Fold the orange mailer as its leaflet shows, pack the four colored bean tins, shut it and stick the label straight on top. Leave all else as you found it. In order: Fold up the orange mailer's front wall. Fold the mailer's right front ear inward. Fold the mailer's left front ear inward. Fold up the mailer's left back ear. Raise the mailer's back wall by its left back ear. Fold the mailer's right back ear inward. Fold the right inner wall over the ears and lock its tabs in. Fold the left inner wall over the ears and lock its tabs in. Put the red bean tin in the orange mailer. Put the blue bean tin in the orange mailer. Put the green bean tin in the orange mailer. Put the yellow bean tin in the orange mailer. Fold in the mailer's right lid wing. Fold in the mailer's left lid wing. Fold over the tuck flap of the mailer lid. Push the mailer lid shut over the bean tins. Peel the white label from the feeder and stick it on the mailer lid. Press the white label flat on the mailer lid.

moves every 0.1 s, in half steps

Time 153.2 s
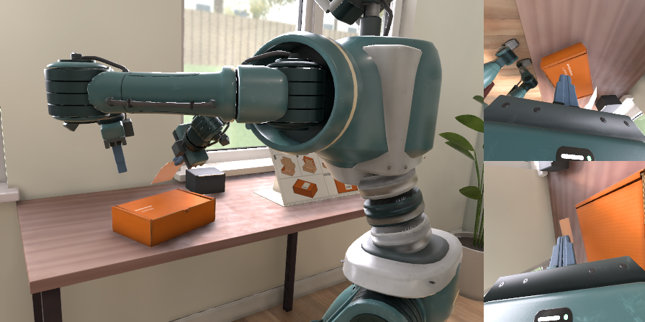C512 R457560514456558568545580461000e527500525 L431558476513597523466482592000e441508391

R479514436497490500500 L505552565505450487500
R489508468 L505548563505450487500
R497502492500498500500 L506544557506450488500
L505536545507460493500
L504524529505472497500
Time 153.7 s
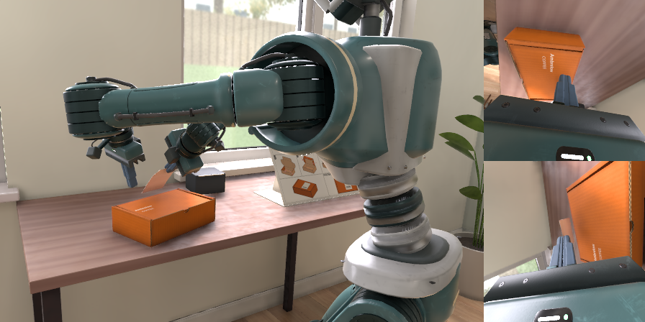C512 R453563502452559565548580463000e524501520 L432572492512594533426486566000e443515401

L503512515503486498500
L501504504502496499500
hold
hold
hold
R504504495500498500500 L503498498
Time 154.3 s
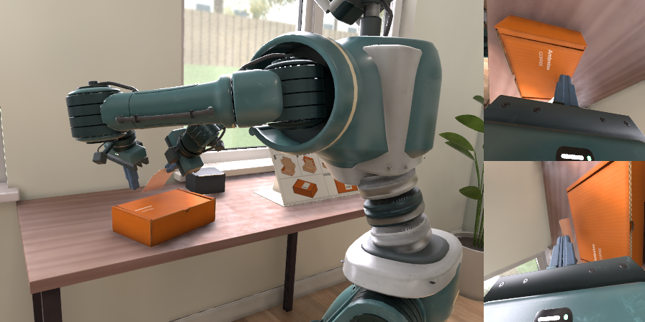C512 R453563502452559565548580463000e524501520 L433574495510593536420486558000e443516402

R507508490 L509500499500498500500
R507518493500498500500 L513500505
R505528497 L514500512
R508536494 L516502523
R515540490 L519506530
